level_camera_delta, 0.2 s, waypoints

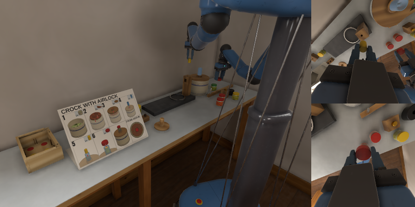R 493 500 1448, -4 99 9, 91 0 42, 43. L 271 366 1539, 0 100 -1, 99 0 -12, 22. Base. Camera 1487, 0 45 89, 100 -1 0

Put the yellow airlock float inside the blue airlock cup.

R500500500500500500487 L500500500500500500496 B527473502
